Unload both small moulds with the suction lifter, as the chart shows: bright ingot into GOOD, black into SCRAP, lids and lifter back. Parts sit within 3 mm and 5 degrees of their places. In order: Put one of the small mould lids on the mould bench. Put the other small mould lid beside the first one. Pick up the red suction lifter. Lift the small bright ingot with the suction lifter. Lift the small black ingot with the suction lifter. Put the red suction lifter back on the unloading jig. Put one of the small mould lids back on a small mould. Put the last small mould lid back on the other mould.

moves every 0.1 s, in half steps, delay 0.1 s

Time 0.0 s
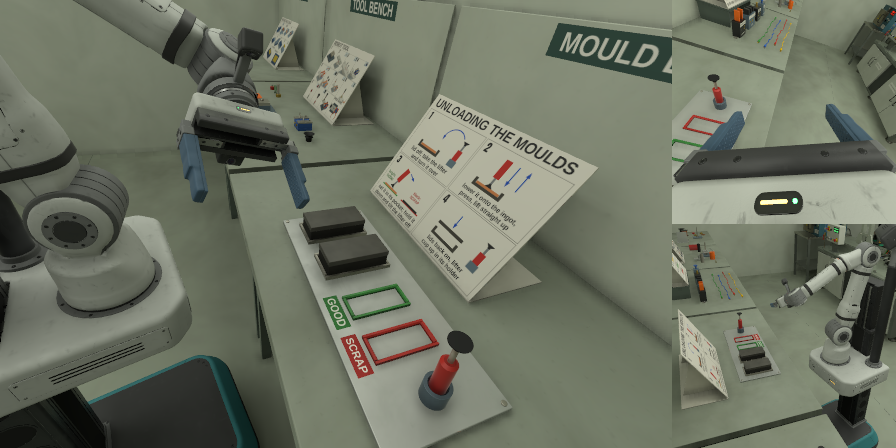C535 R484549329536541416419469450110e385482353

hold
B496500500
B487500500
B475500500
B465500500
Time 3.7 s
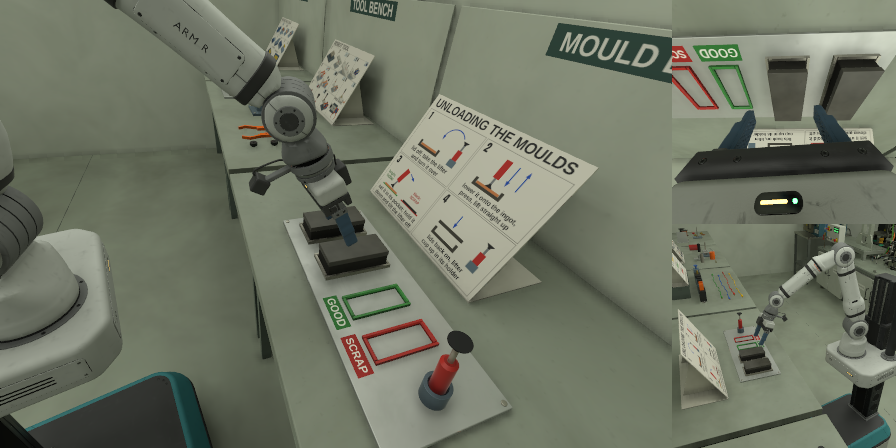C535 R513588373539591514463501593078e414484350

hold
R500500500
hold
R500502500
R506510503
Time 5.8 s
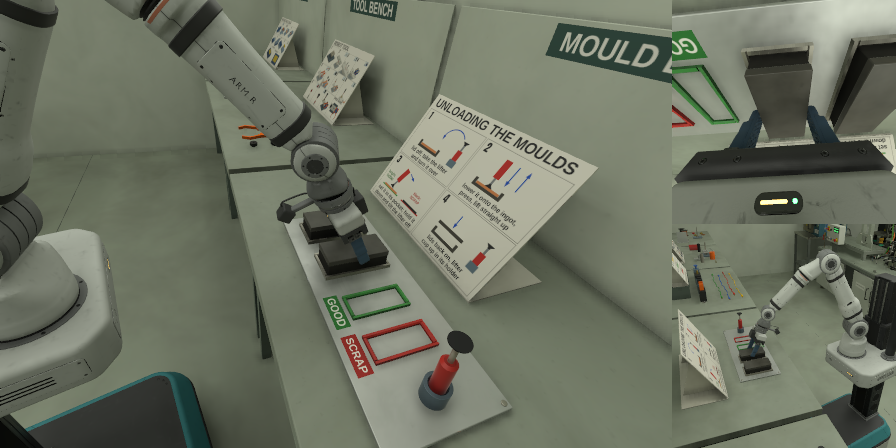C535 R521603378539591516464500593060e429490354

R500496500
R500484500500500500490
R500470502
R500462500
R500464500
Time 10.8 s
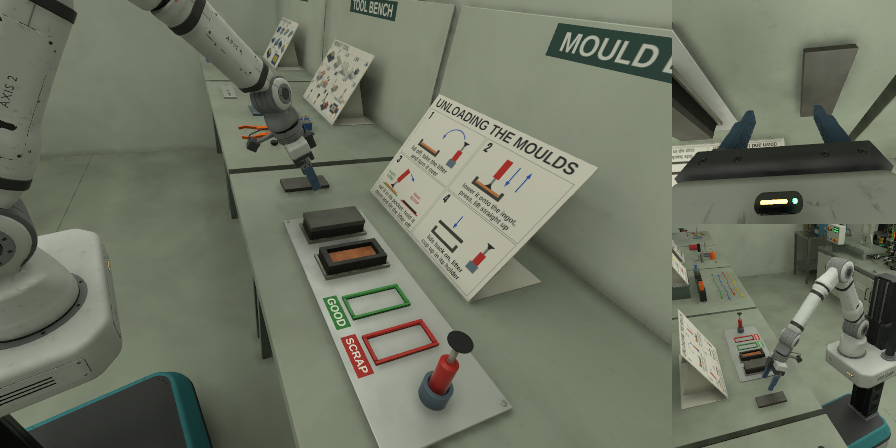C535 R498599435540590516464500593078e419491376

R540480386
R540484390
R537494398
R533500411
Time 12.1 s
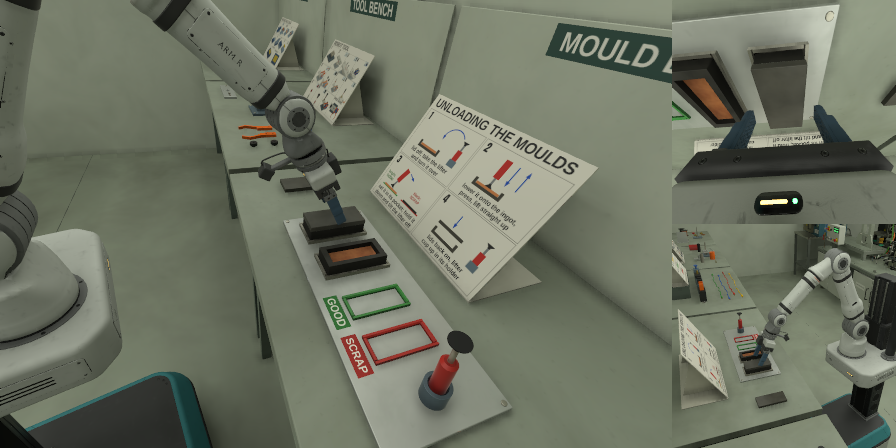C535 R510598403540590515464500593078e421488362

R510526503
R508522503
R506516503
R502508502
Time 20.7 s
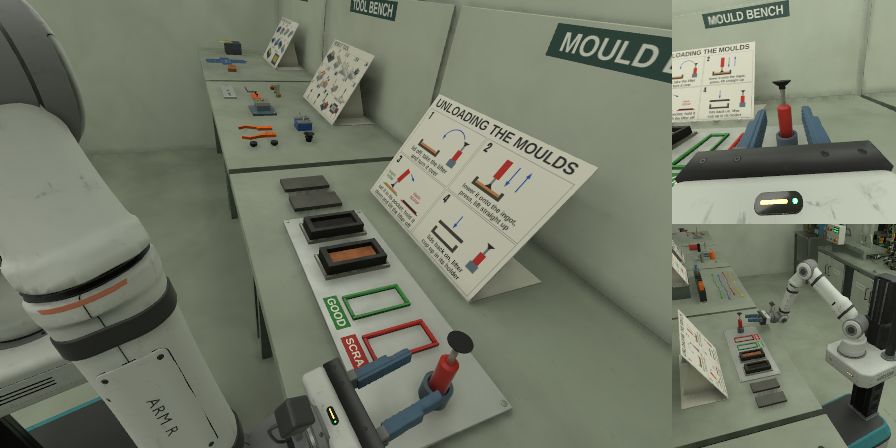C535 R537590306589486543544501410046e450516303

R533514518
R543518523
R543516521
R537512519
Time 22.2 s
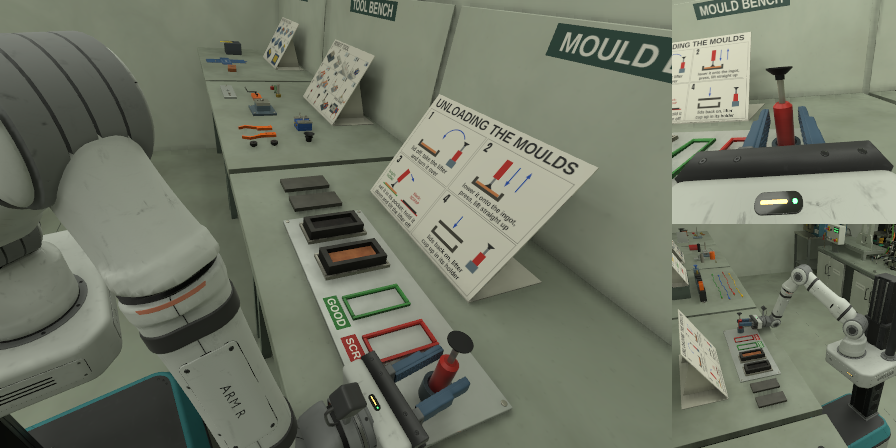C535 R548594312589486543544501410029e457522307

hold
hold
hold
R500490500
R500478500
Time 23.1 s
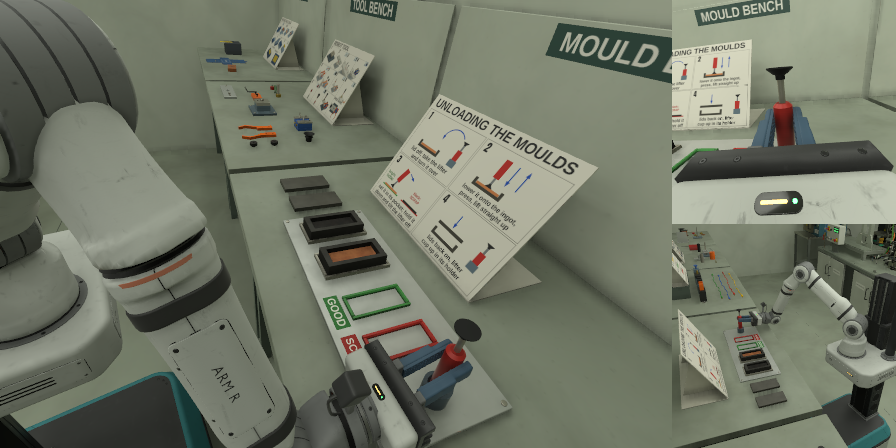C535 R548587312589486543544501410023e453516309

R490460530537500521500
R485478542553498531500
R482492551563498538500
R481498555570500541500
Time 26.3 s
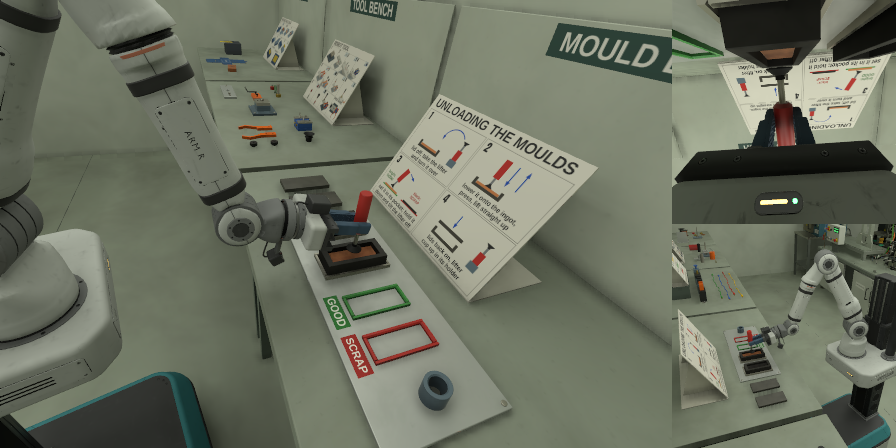C535 R524589378591521535464500593023e433492352

R498524500
R500514500
R500508500
R500508500
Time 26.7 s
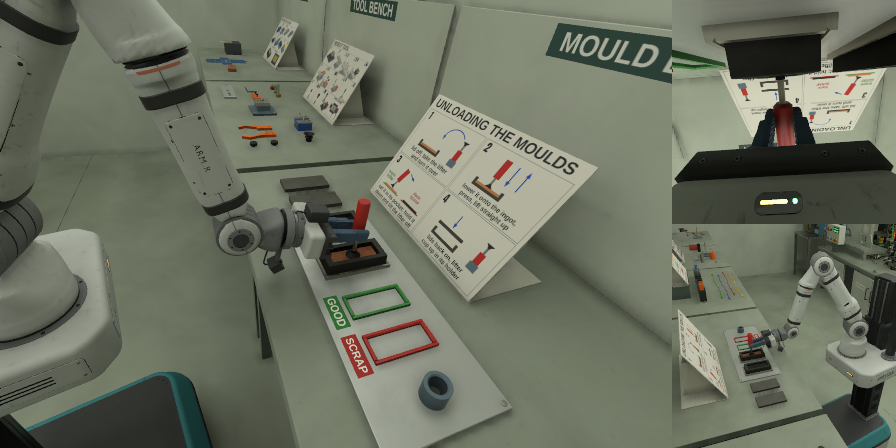C535 R523592378591520535464500593023e436494353

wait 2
R500504500
R500496500
R500482500
R500468498
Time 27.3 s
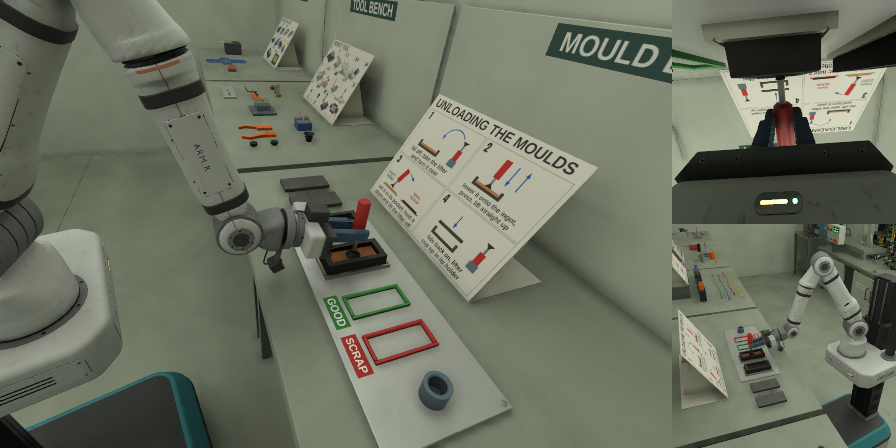C535 R524591378591522535464500593023e434493352

R503460492
R510462481
R520472455
R526484434500500500500
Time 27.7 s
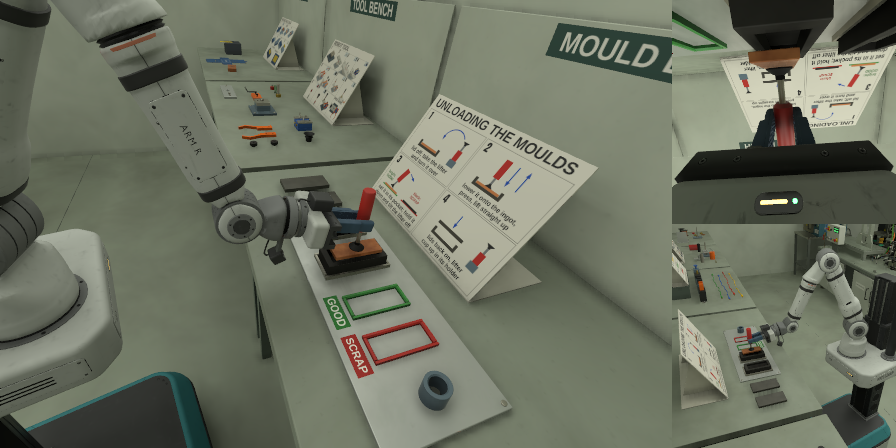C535 R525584374591522535464500593023e429489349

R530500421
R530512421
R527524430
R521532445500502500500
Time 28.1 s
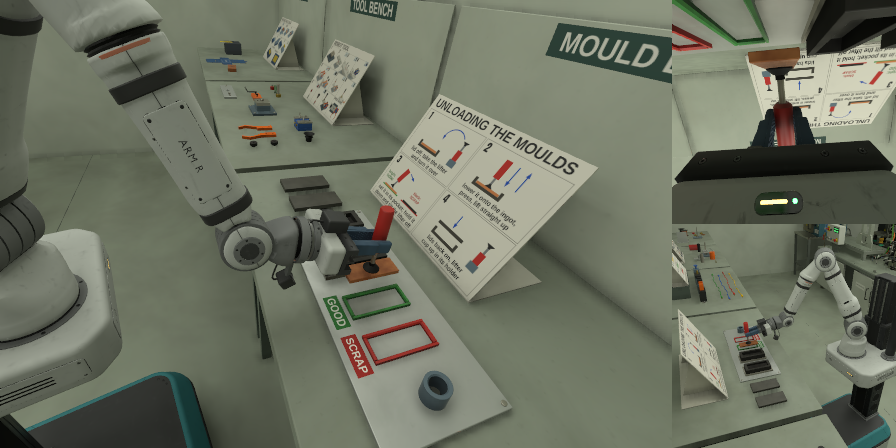C535 R532586358591522535464500593023e434492341

R513526464
R507518479
R503506490
R499502496
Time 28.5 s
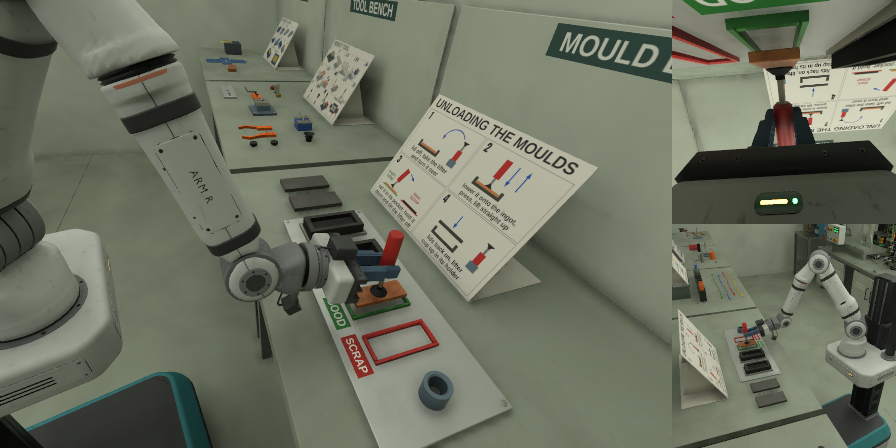C535 R534591353591522535465500593023e438495338

hold
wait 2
R500504500
R500510500
R500516500
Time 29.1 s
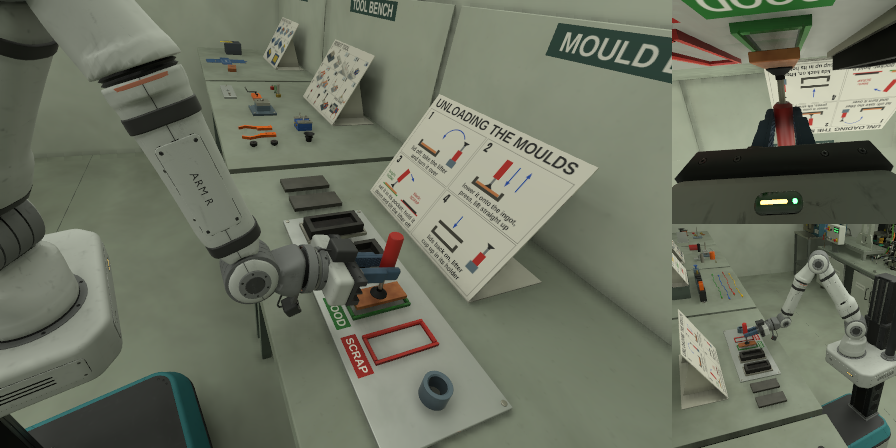C535 R534591353591522535465500594023e439495338

R498516500
R500514502
R502510502499500504500
R506508503495500511500
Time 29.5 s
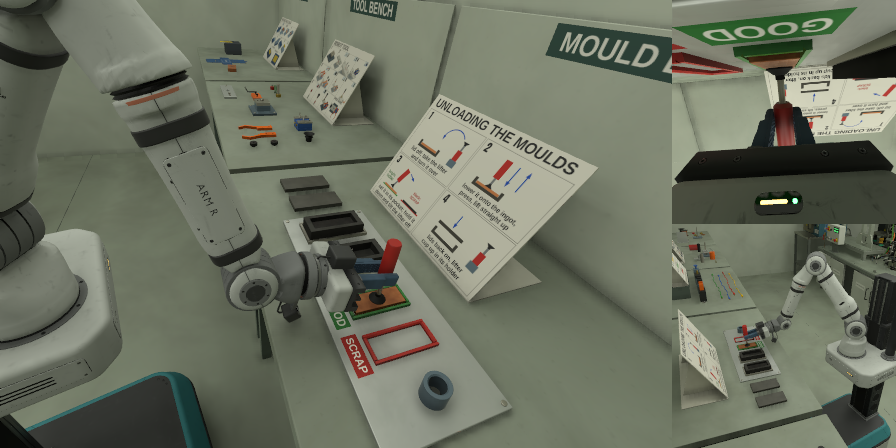C535 R534594353591522535465500594023e442497338

R513510506494500517500
R515512506493500521500
R515514508491500523500
R515516508491500525500
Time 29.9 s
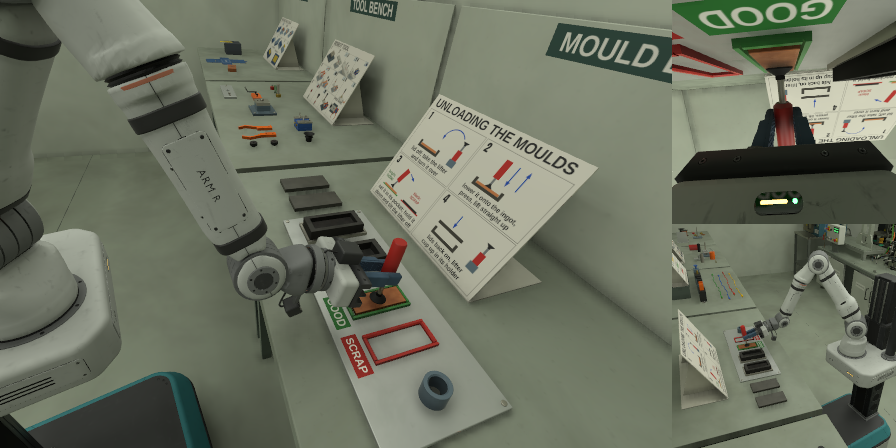C535 R535594354588534533465500594023e437494339

R515516506491500525500
R513518506493500521500
R509516505494500515500
R506516503
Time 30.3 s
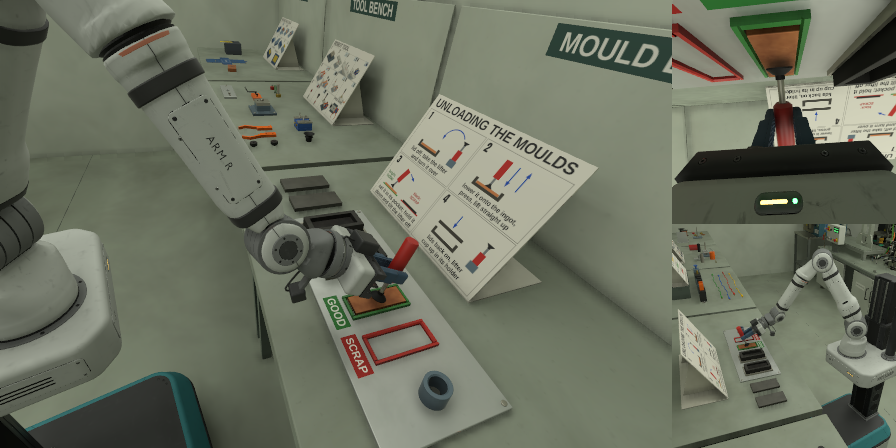C535 R538595355582549531465500594023e434492341

R504512501
R502500500
R502486500
R502470500
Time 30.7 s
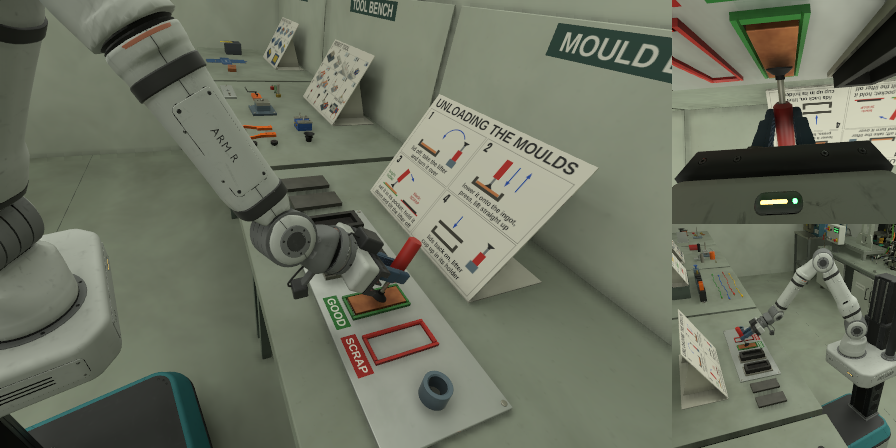C535 R538595355581551530464500593023e433492341

R498464500
R498478500
R500492500
hold
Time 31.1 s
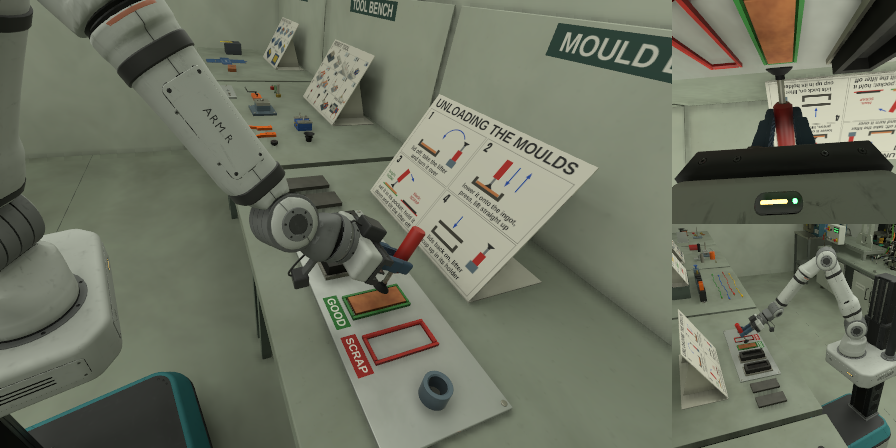C535 R538590355581551530465500594023e430490341

hold
R492492513502500498500
R482486531505500493500
R466478561506500485500
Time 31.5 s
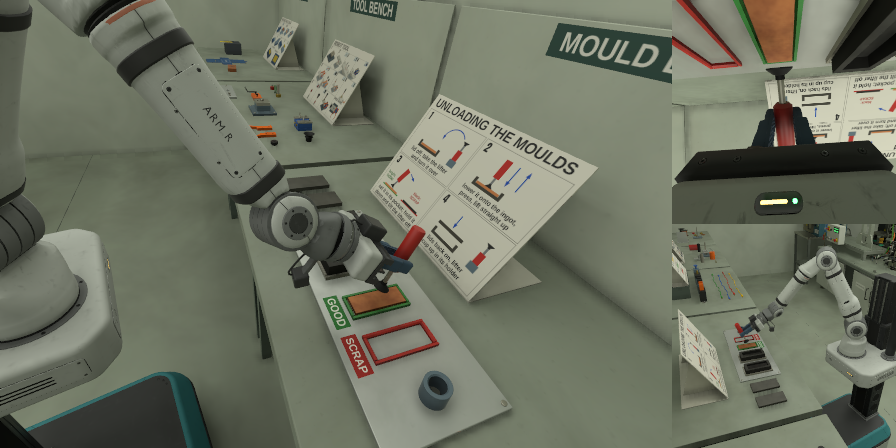C535 R537589357581550531465500594023e429489342

R455474585508500481500
R447480602507498479500
R446488610507498479500
R446496612508500481500
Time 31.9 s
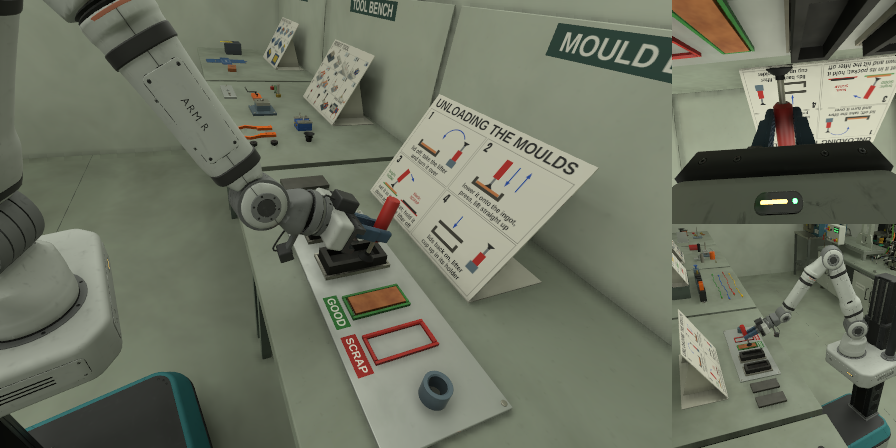C535 R528584374587537533464500593023e424487350

R448498612508500483500
R451500603506500485500
R457504590504500487500
R468508565503500492500
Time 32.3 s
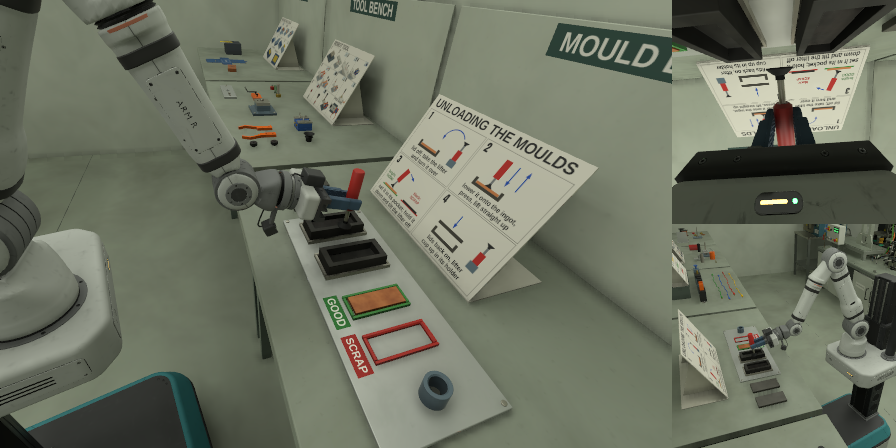C535 R517584396591525534465500594023e423488362

R481506541
R492504517
hold
hold
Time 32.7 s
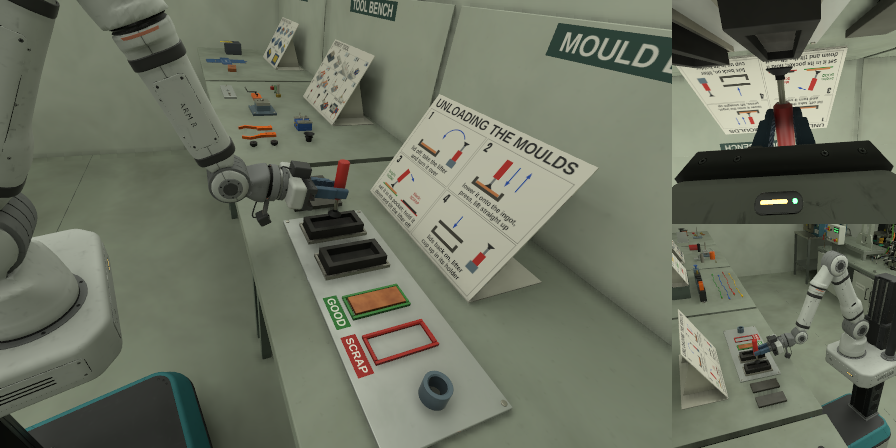C535 R514585404591522534465500594023e424489365

hold
R500510500
R500520500
R500528500502498498500
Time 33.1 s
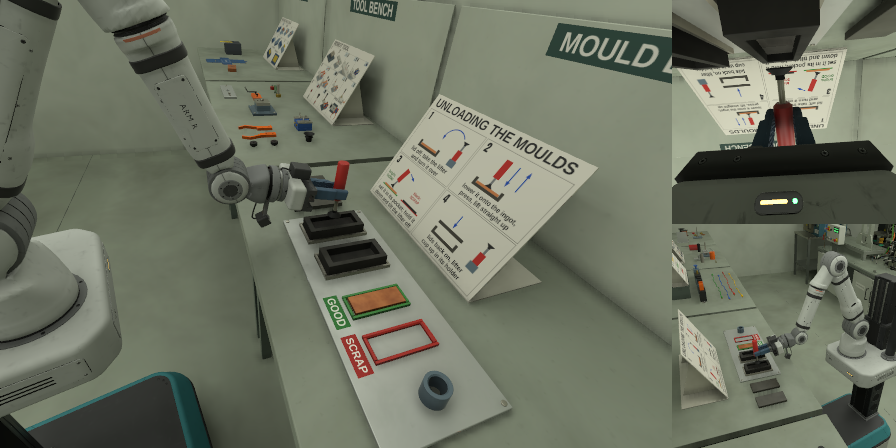C535 R514587404591522534465500594023e424490365

R500530500
R500526500500500500500
R500518500
hold
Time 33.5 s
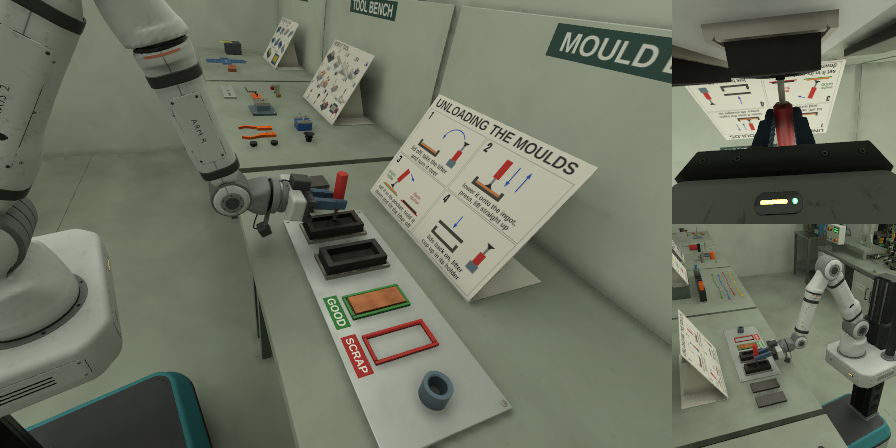C535 R514592404591520535464500593023e430493368

hold
R500500500
R500492500
R500476500
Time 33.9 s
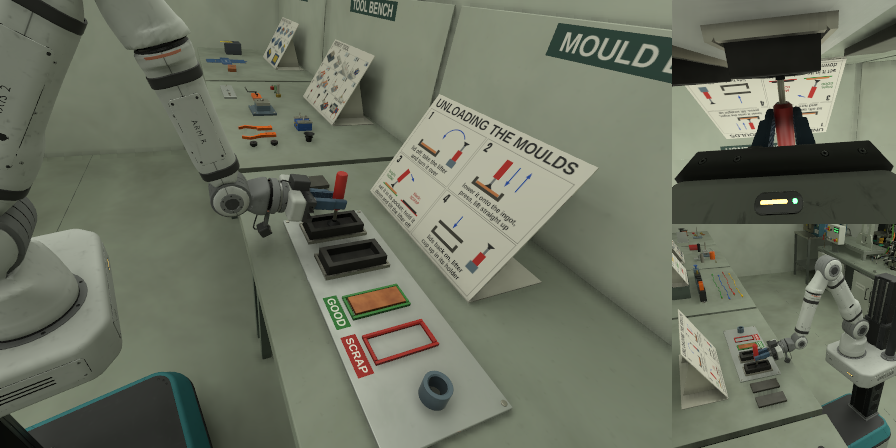C535 R514592404591521535464500593023e430493368

R499460496
R508456481
R517464459
R529476430
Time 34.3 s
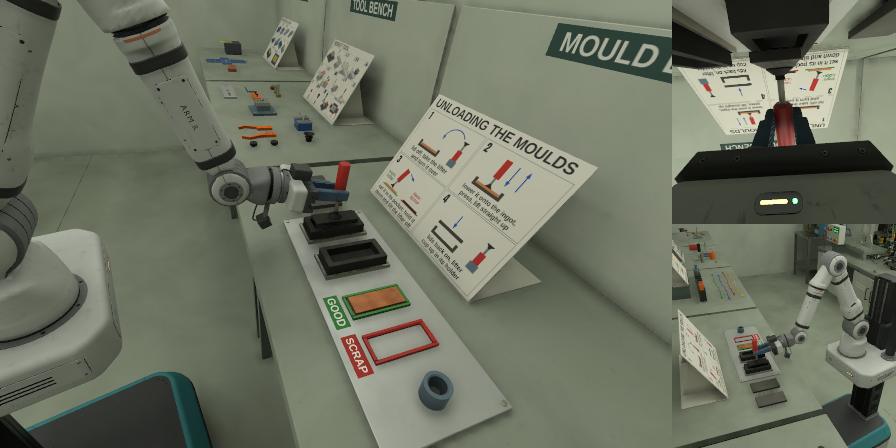C535 R515584400591522535464500593023e424489363

R536488407
R542496392
R546498387
R545498385
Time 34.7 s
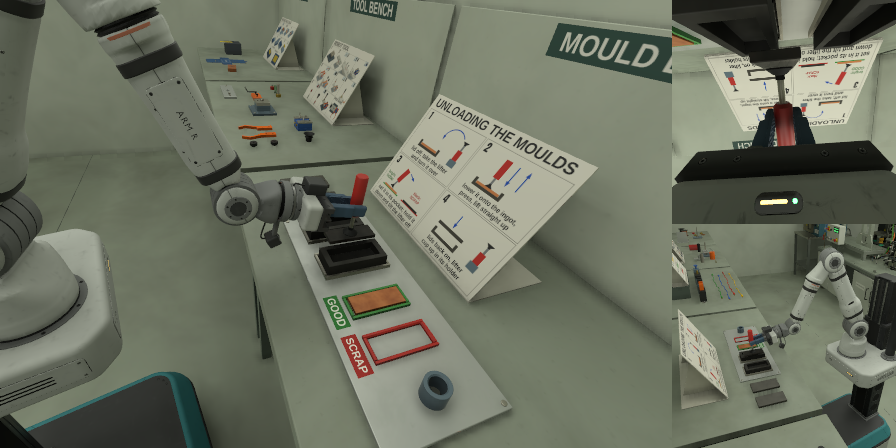C535 R523583382591522535464499593023e426488355

R543498383
R544498385
R544500385500502500500
R542504390
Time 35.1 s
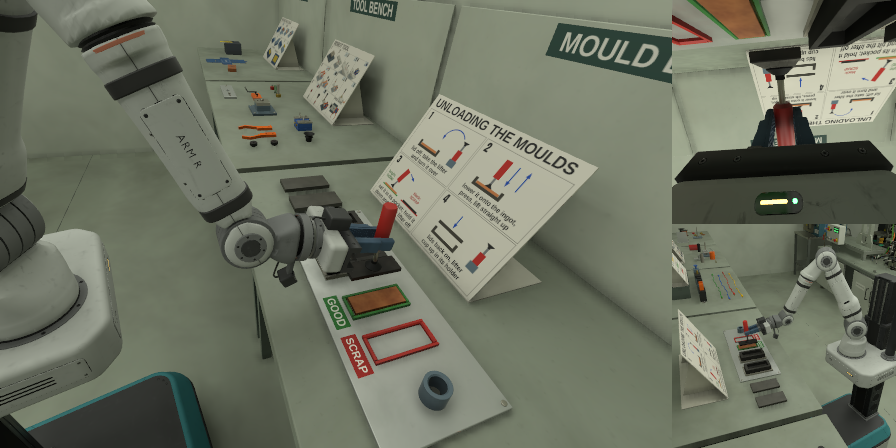C535 R532583359591522535464499593023e430490343

R539510396
R531522413
R525532432
R518530453
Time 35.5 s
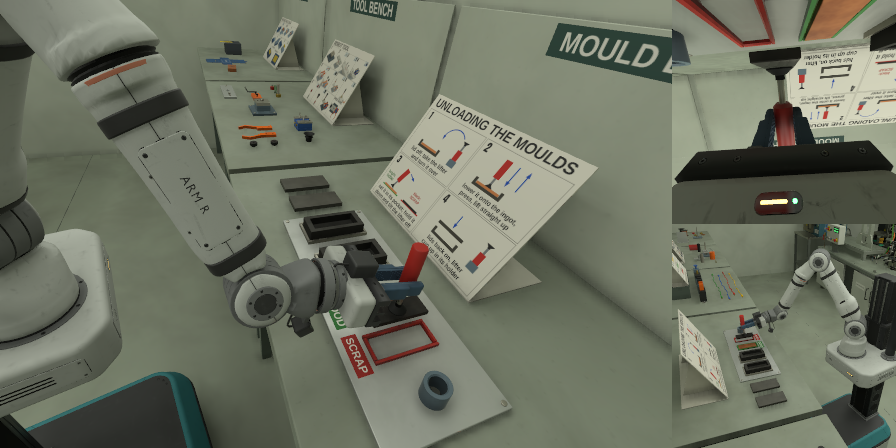C535 R540587337591522535464499593023e439496330

R510522470
R502510488
hold
hold
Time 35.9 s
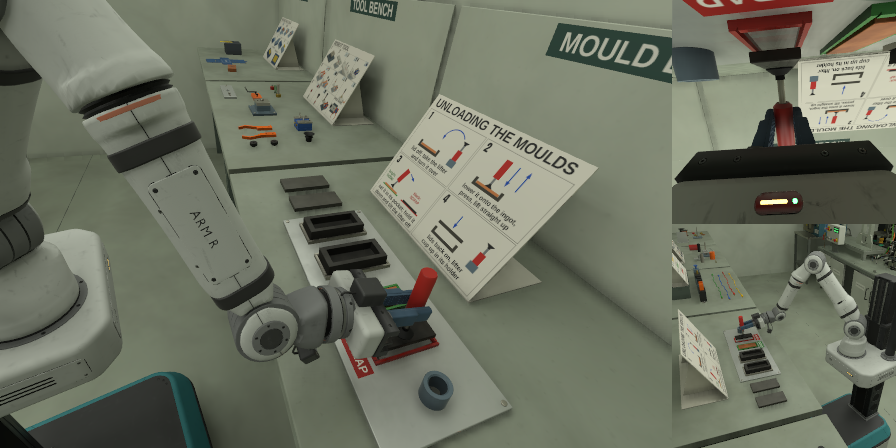C535 R542591333591522535465499594023e442499327

R498504500
R500512498
R500518498
R500518498
R500512500500500502500
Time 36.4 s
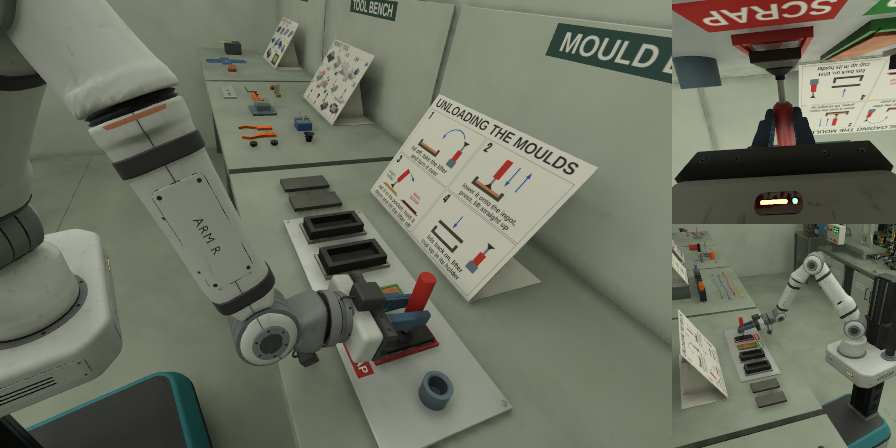C535 R542593333591522535465499594023e443500327

R504510503499500504500
R507508505495500511500
R511510507494500517500
R515514508493500523500
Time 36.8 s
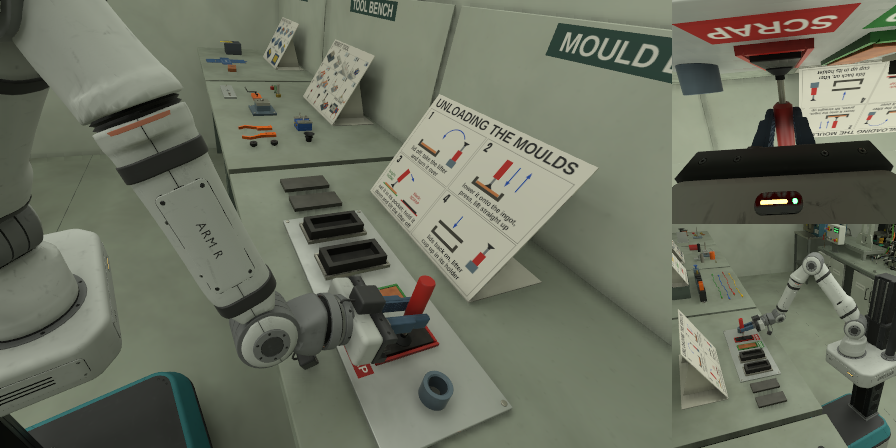C535 R542594333591525534465500594023e443500327

R517518508491500525500
R517522510489500528500
R517524510490500530500
R515522508491500525500
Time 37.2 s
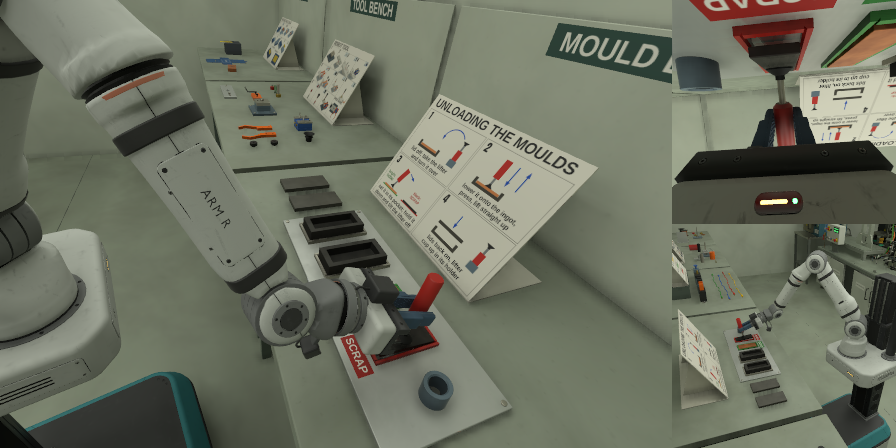C535 R544594334586540532465500594023e440497330

R513520506492500519500
hold
R506512503499500504500
R504498501
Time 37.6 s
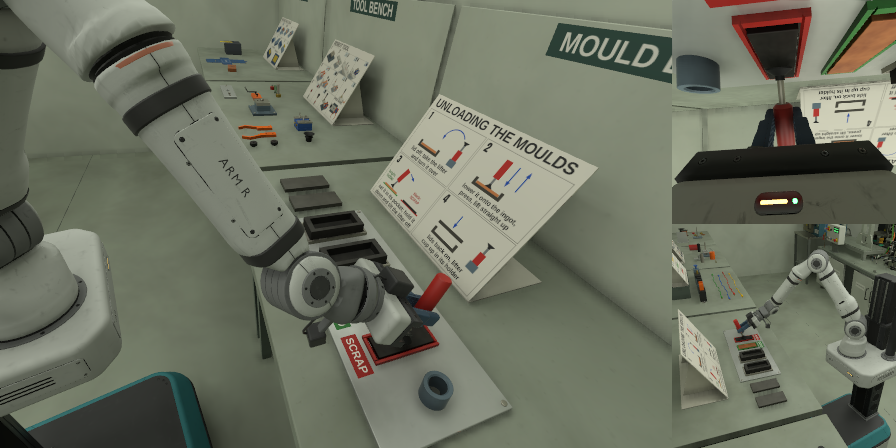C535 R546595335581551530465500594023e439496331

R504484501
R504468501
R500462500
R500478500
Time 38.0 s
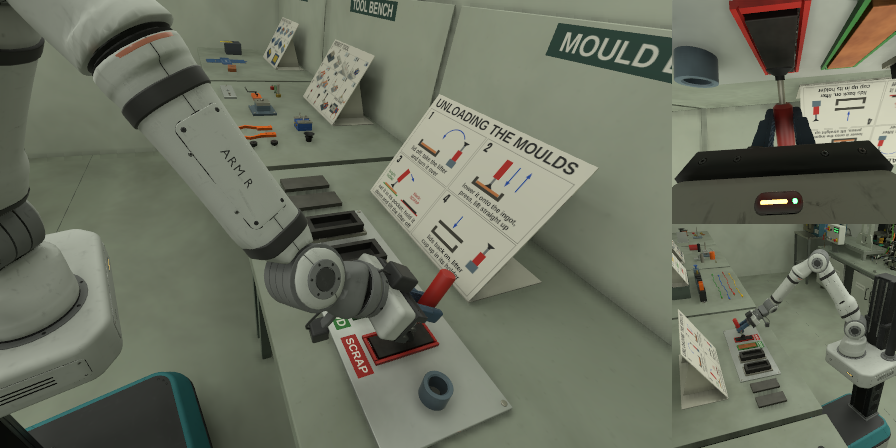C535 R546591335580551530465500594023e436494332

R500492500
hold
hold
R500490498
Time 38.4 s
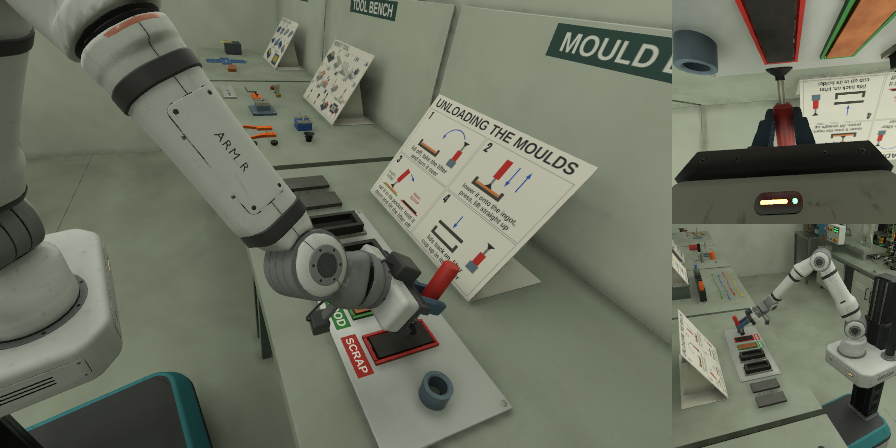C535 R546590335580551530465500594023e435494332

R503478494498496498500
R503468490487488490500
R502468486473478481500
R502476484458470473500
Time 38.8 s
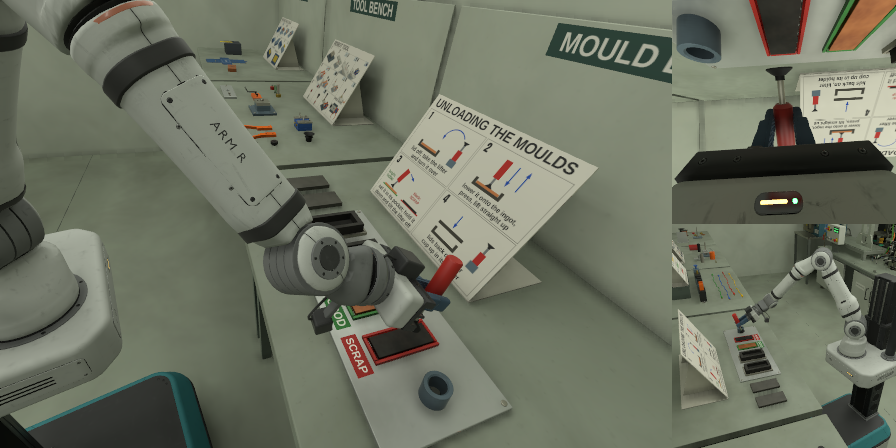C535 R547585333581549532460508591023e433493332

R504484481449464464500
R503492479444462459500
R503494479442462457500
R501494480440464457500
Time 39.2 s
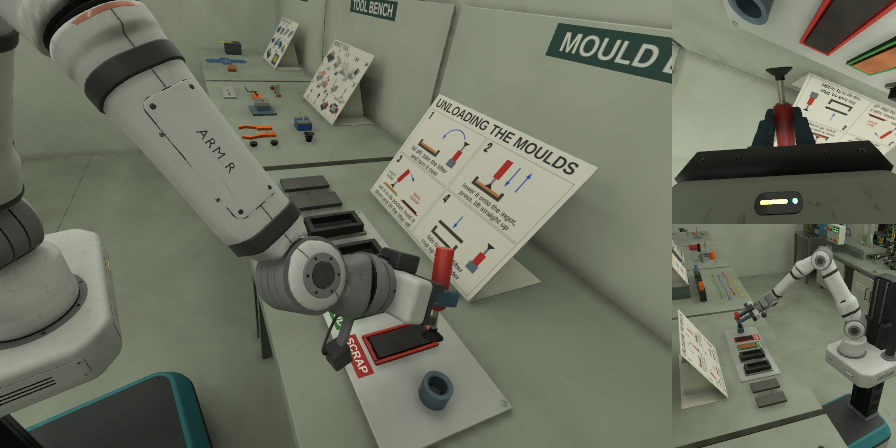C535 R547582330583542536447544572023e434494329

R502492482440468455500
R502494482439472453500
R504494481439472451500
R503494479439476451500
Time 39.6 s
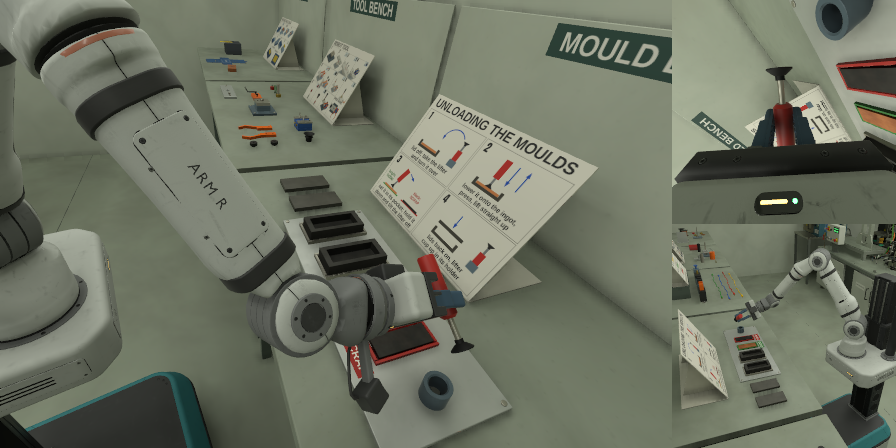C535 R548581326586530540458587526023e437497324

R501492480439478451500
R502494482437482452500
R502492482437484450500
R502494482437486450500
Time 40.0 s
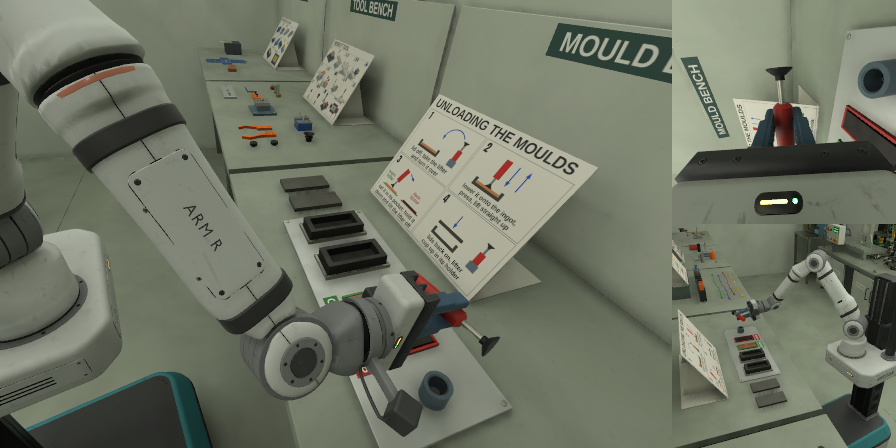C535 R548579322588520543485598485023e439499321

R502494482437490448500
R502494482437494448500
R502494482437496450500
R502492482437498450500
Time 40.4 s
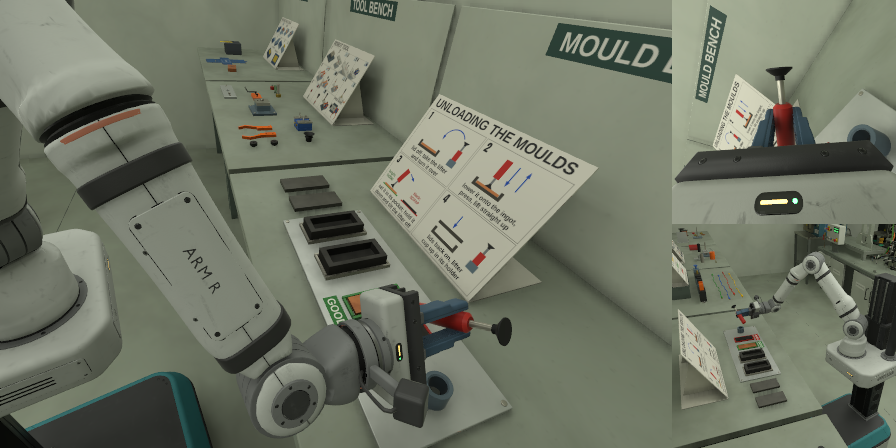C535 R549578318590507544522580443023e443503317

R502492482437500448500
R502494482437502448500
R502498484439506451500
R500510486453506462500
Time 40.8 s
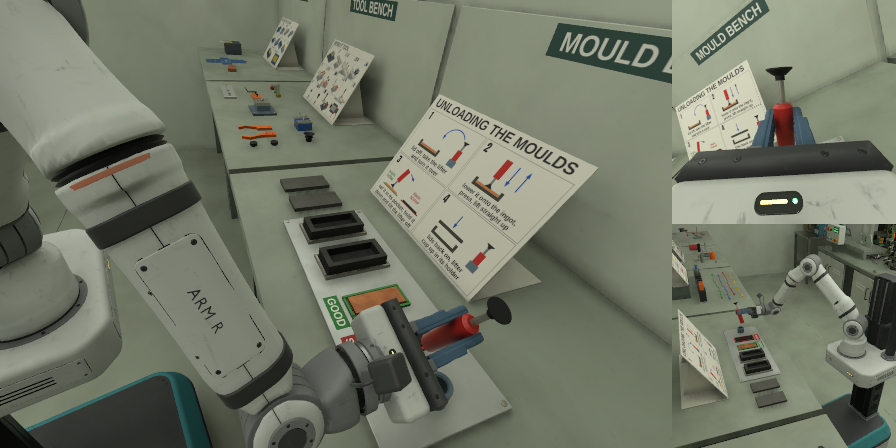C535 R549577314590492544544528415023e447508313

R501526490466506472500
R501542494480504484500
R500550498
R500550500
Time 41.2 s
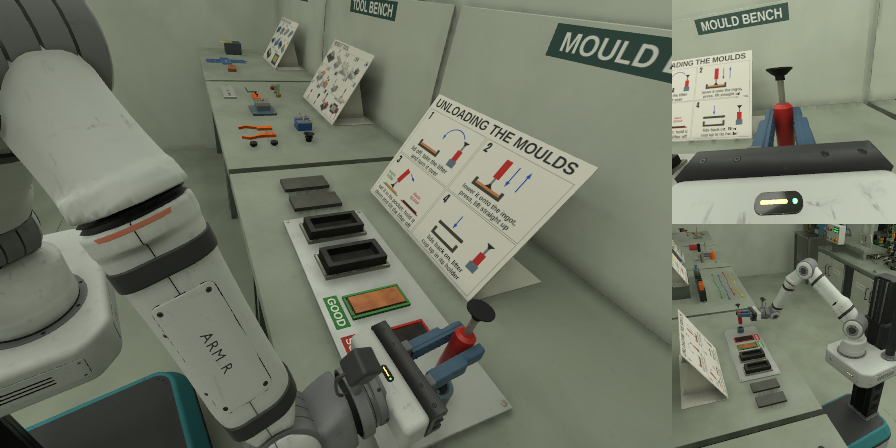C535 R549583312589486543544501410023e452515310

R500546500
R500538502
R498534498
R498522498500500500500
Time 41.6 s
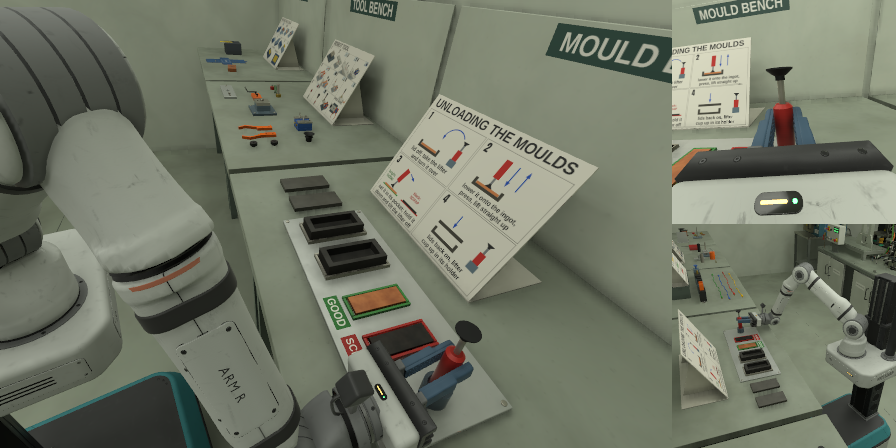C535 R549591312589486543544501410023e456519308

R498512498
R498506498
hold
hold
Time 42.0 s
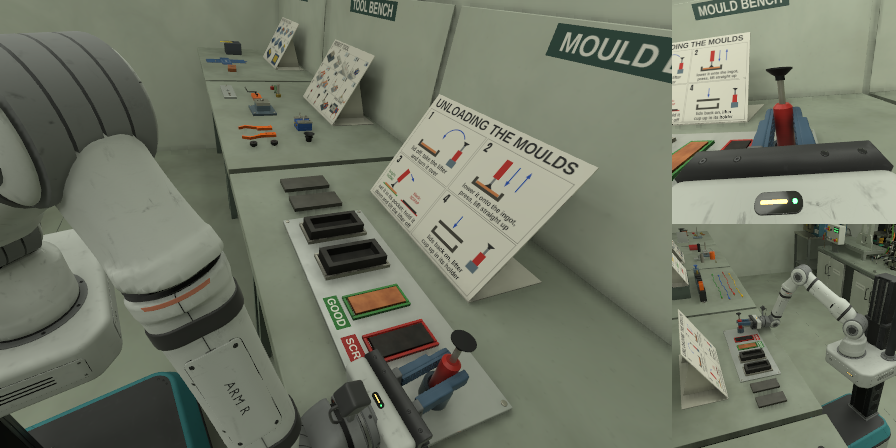C535 R549594312589485543544501410023e457522307

R498502500498500502523
hold
hold
hold
